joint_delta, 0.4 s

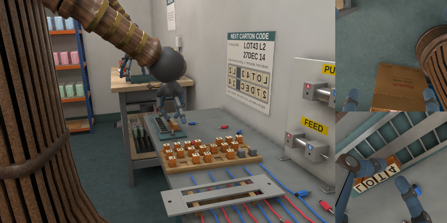R joints -17 52 -80 81 50 -92 71, 421 319 883, 0 0 -100, 93 38 0, 27, tips 0 -23 179, 143 0 160, 0 23 179, -141 0 162. L joints 107 119 -142 115 106 -34 143, 211 744 1022, 0 0 -100, 93 -38 0, 195, tips 0 110 179, 110 0 179, 0 -110 179, -110 0 179. Torso joints 475. Base. Camera 413 -862 1271, -1 96 -30, 100 -1 -5

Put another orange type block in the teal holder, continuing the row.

R624523450625538459352499t500500500i503500497m500500500r495500496 L500501500501499500501500
